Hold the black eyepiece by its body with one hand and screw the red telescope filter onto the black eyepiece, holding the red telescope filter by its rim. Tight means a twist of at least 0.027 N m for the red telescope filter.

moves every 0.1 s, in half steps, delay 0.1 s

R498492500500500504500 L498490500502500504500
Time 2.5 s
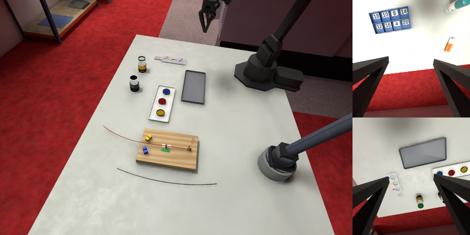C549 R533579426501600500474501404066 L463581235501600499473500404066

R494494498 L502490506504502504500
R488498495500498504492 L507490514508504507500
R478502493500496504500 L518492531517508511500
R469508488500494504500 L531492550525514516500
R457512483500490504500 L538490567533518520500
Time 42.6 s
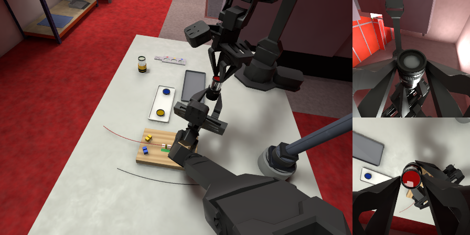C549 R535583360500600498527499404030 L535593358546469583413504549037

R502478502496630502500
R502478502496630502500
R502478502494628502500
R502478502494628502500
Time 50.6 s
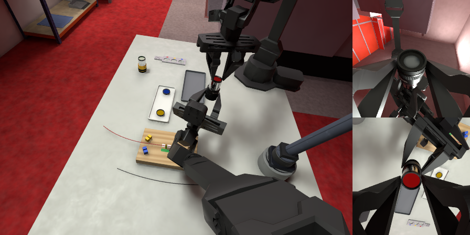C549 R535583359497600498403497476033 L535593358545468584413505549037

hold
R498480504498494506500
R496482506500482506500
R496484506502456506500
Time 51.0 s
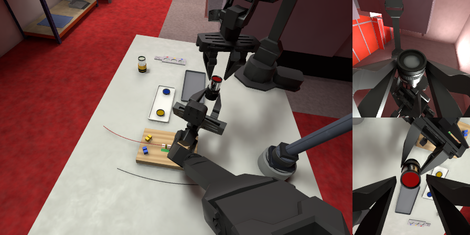C549 R534583360497600498403497477044 L535593358545468584413505549037

R498484506502428506500
R498484504502406506500
R500484502502396506500
R498484502502406506500
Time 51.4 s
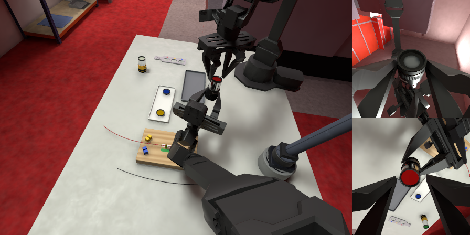C549 R534583360496600499418496443044 L535593358545468584413505549037

R498484500500426506500
R498484500500452506500
R498484500498474506500
hold
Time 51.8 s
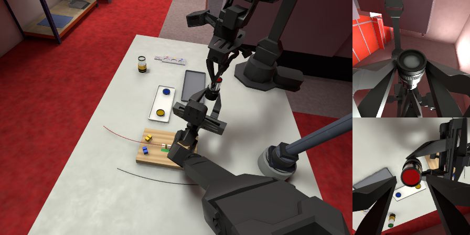C549 R534583360496600499453497412044 L535593358545468584413505549037

hold
hold
R502486498496498502500
R504488496496492502500
R504488496496454502500
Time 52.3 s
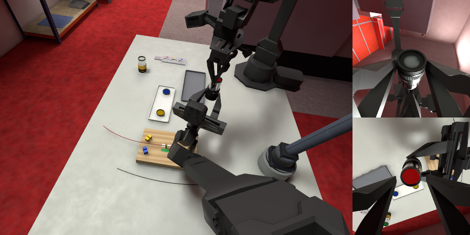C549 R533583360496600499457497410044 L535593358545468584413505549037

R504488498498420504500
R502488498500426504500
R502486500498458504500
hold
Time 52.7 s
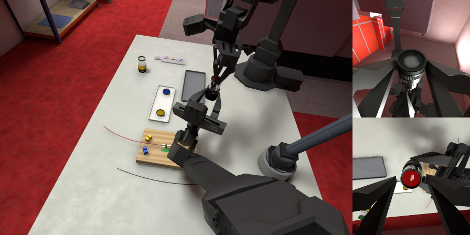C549 R534583360496600498492498400044 L535593358545468584413505549037

hold
R502484500496498504495
hold
R502484500496498504495
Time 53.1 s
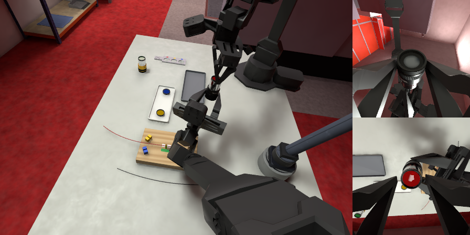C549 R534584360496600498495498400039 L535593358545468584413505549037

R502482500496500504495
R502482500496500504495
R502482500496500504495
R500482500496500504495
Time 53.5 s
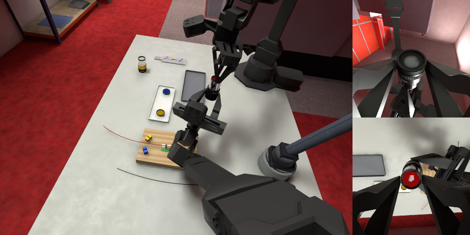C549 R534584360496600498495498400031 L535593358545468584413505549037

hold
hold
hold
R500482500496500504506
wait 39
R500482500496502504500
R500480500496514504500
R498478500494528504500
R498478498494538504500
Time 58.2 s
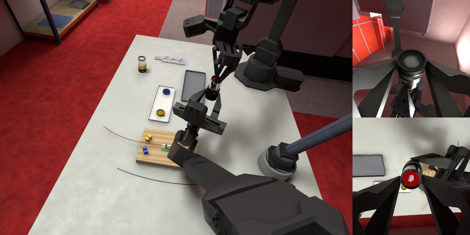C549 R534584360496600498494498400031 L535593358545468583413505549037

R500478498494538504500
R500478498494528504500
hold
hold
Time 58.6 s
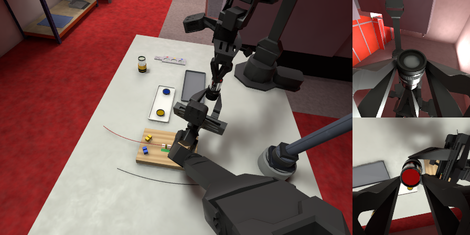C549 R534584360496600498473497404031 L535593358545469583413505549037

R502478496494530504500
R502476496492552501500
R502476496492550501500
hold
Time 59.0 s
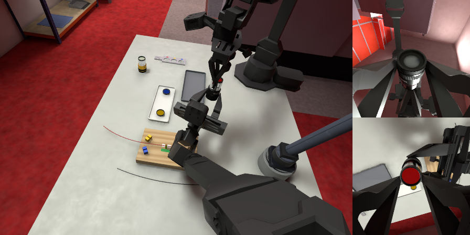C549 R533584360496600498459497409031 L535593358546469583413504549037

R505478492494508504505
hold
hold
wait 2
R505478492494502504514
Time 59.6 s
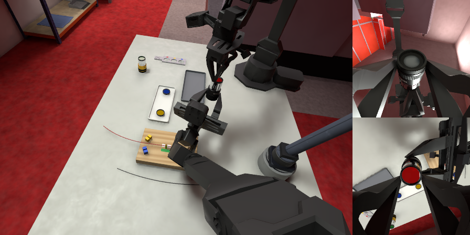C549 R533584360496600498449497414030 L535593358546469583413504549037

hold
R502478494
hold
R502476494494494504500
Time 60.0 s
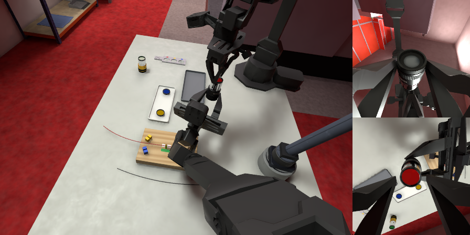C549 R534584360497600498448497414044 L535593358546469583413504549037

R507476492494480502500
R509476491494466502500
R509476493494456502500
R506478494496452504500
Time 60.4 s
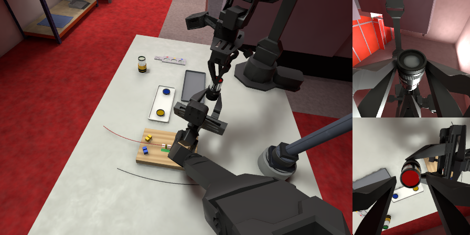C549 R535583359498600497459496409044 L535593358546469583413504549037

R504480498498452504500
R504482500498462504500
hold
R502482498496490504500
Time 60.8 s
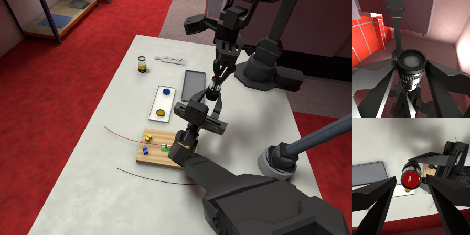C549 R535583359499600497483497401044 L535593358546469583413504549037

hold
hold
R498484500
R496486500498492506500
R496486500497456508500
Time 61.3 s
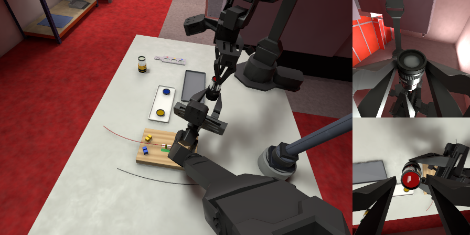C549 R535583359499600497486497401044 L535593358546469583413504549037

R496486500499420510500
R498486500497424508500
hold
hold
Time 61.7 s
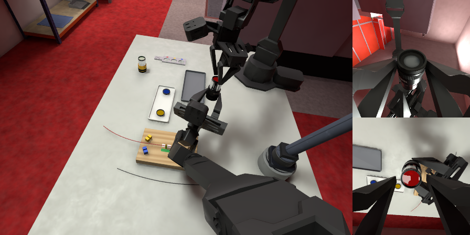C549 R534583359497600497519497402044 L535593358546469583413504549037

hold
R500484500496498504495
hold
hold
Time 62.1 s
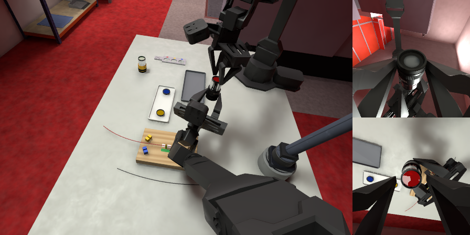C549 R534584359497600497525498403043 L535593358546469583413504549037

R500484500496500504495
hold
R502484500496500504495
hold
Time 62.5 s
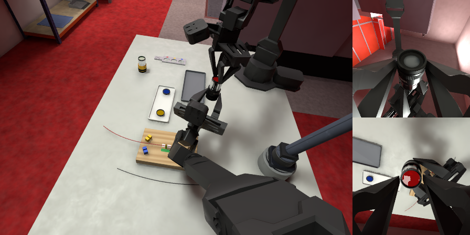C549 R534584359497600497525497403034 L535593358546469583413504549037

R502484500498500504495
hold
hold
R502482500496502502500
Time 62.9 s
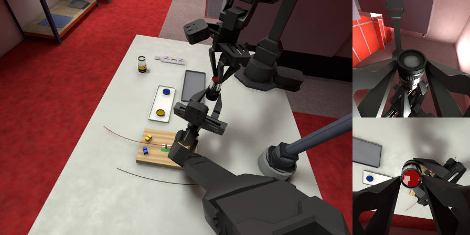C549 R534584359497600497525498403030 L535593358546469583413504549037

R502482500496516502500
R502482500496528502500
R502482500496530502500
hold
hold
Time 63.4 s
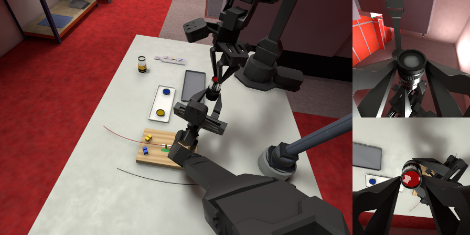C549 R534584359497600497516498401031 L535593358546469583413505549037

R500482500496504504490 L496476502506498500515
hold
hold
L498476500
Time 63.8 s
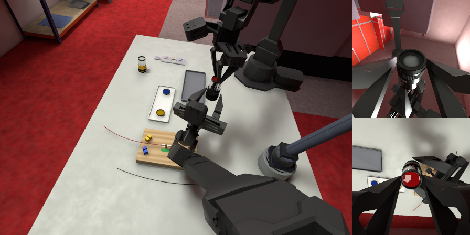C549 R534584359497600497512497401030 L535593358545468583413505549049

L498476498506500502514
R500484500 L495472488
R498486502498502502504 L490468473
R493486512 L475466448508500503500
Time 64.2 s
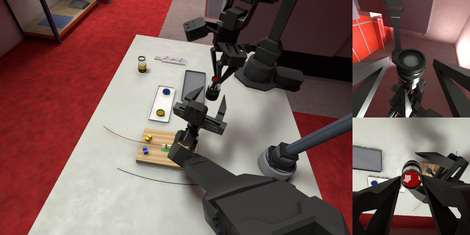C549 R534584359497600497512497401030 L535593358545469583413505549066

R484484525498506504500 L460458429
R467480548498510504500 L451458417
R449476569498514504500 L450460413
R432476586496516504500 L461464423
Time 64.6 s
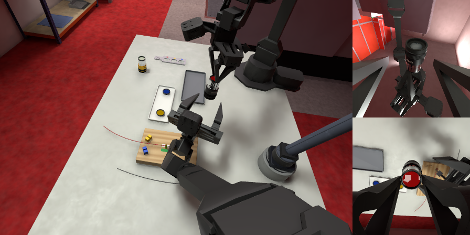C549 R533585362498600498510498401030 L530593349545469583413505549066

R422478595498518504500 L474466440
R419484601500520502500 L486470463
R421490599500520502500 L495470480
R420496597502518500500
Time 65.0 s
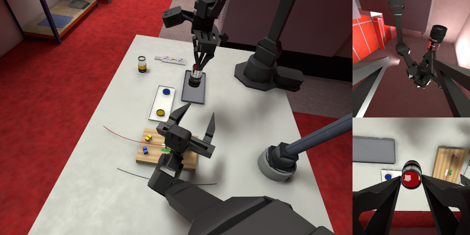C549 R521585376498600499501499400030 L524592340545468584413505549066

R420502591502518500500
R422502589502518500500
R424502585502518502500
R429510578500516504500
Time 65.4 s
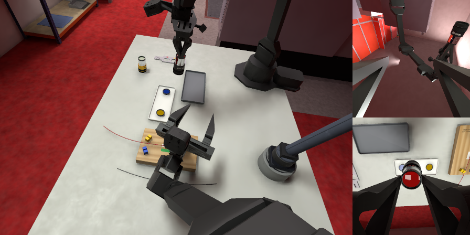C549 R508586391500600501490501400030 L524593339545468583413505549066

R435520568500512504500
R446538557500510504500
R455552549502508502500
R461562544502508502500
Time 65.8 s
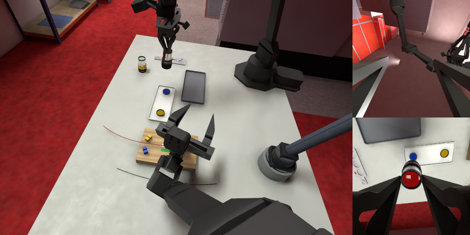C549 R499591403501600502483502402030 L524593339545468583413505549066

R465570542502508500500
R463568542500508502500
R463568544500508502500
R463566544502508502500
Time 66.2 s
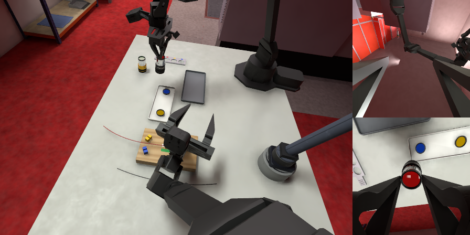C549 R493603409502600503478503402030 L524593339545468583413505549066

R465566542502508502500
R468560536502506502500
R474552530500506502500
R481540521
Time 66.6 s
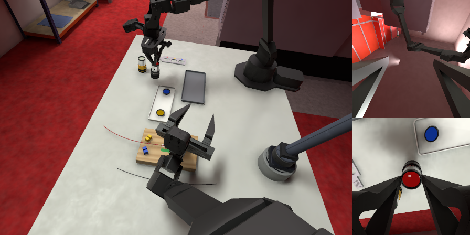C549 R488615416502600503474504404030 L524593339545468583413505549066

R485528513
R490516505
R494510502
hold
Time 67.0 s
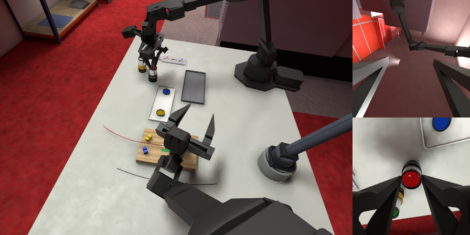C549 R485622419503600503472504404030 L524593339545468583413505549066

hold
hold
R500500502500500502520
hold
